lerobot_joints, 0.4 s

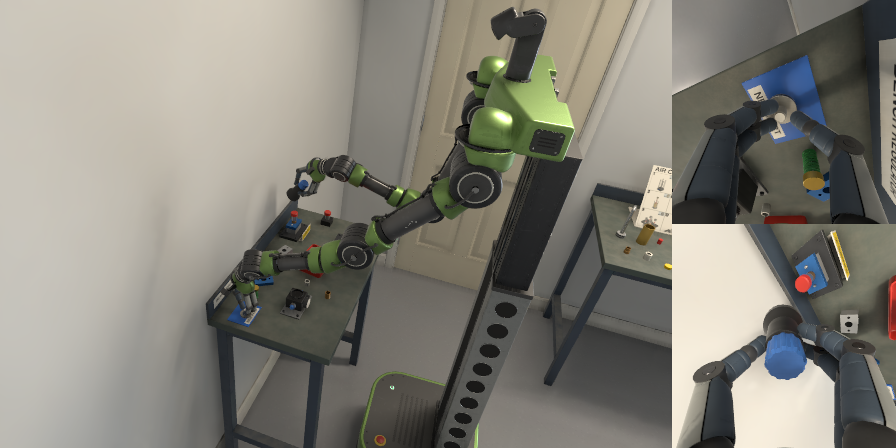R joints 0 7 102 -32 -42 -133, 676 -267 1103, 56 -5 -83, -71 50 -50, 29, tips 0 -24 145, 12 22 145, -12 20 145. L joints 2 37 33 28 -42 131, 694 214 891, -6 3 -100, 86 -50 -7, 13, tips 0 16 145, 12 -15 147, -12 -14 146. Torso joints 809. Base. Camera 173 1297 2094, 18 -80 -57, -96 -27 9
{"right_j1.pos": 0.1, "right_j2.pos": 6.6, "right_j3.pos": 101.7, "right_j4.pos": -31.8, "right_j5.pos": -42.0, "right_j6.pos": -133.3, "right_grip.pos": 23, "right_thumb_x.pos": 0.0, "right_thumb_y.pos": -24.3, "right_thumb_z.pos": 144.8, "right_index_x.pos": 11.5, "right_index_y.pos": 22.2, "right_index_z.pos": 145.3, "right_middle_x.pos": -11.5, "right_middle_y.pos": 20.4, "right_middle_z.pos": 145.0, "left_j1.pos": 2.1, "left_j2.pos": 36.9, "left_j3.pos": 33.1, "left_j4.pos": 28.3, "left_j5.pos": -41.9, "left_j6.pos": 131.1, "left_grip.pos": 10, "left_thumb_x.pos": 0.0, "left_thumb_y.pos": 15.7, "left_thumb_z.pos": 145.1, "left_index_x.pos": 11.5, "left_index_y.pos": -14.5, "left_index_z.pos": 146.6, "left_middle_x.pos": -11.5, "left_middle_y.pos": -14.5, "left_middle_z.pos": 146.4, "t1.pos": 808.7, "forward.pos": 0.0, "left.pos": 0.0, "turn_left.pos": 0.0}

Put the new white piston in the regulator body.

{"right_j1.pos": 0.1, "right_j2.pos": 6.5, "right_j3.pos": 101.7, "right_j4.pos": -31.8, "right_j5.pos": -42.1, "right_j6.pos": -133.3, "right_grip.pos": 11, "right_thumb_x.pos": 0.0, "right_thumb_y.pos": 7.6, "right_thumb_z.pos": 130.8, "right_index_x.pos": 11.5, "right_index_y.pos": -4.9, "right_index_z.pos": 133.3, "right_middle_x.pos": -11.5, "right_middle_y.pos": -3.6, "right_middle_z.pos": 134.9, "left_j1.pos": 2.2, "left_j2.pos": 36.8, "left_j3.pos": 33.1, "left_j4.pos": 28.4, "left_j5.pos": -41.9, "left_j6.pos": 130.9, "left_grip.pos": 1, "left_thumb_x.pos": 0.0, "left_thumb_y.pos": 9.7, "left_thumb_z.pos": 145.1, "left_index_x.pos": 11.5, "left_index_y.pos": -7.2, "left_index_z.pos": 146.6, "left_middle_x.pos": -11.5, "left_middle_y.pos": -7.5, "left_middle_z.pos": 146.4, "t1.pos": 808.7, "forward.pos": -0.1, "left.pos": 0.1, "turn_left.pos": 0.0}
